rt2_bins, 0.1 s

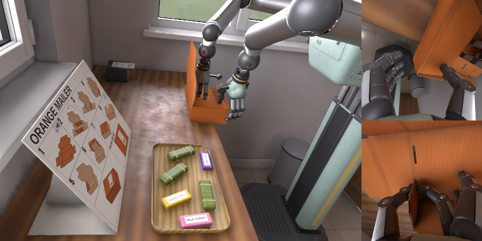R 542 -202 823, 2 -10 -99, -6 99 -10, 0, tips 0 -21 143, 23 81 144, 0 -7 140, -23 80 144. L 447 8 875, 10 -21 -97, 40 -88 24, 79, tips 0 49 145, 23 -48 146, 0 -48 147, -23 -47 147. Base. Camera 701 893 1336, -7 -85 -52, -99 1 12

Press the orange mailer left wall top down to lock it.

0 128 128 128 128 128 128 255 128 128 128 128 128 128 128 128 128 128 128 128 134 128 128 129 123 109 123 128 126 128 128 131 128 128 131 128 128 131 128 128 128 128
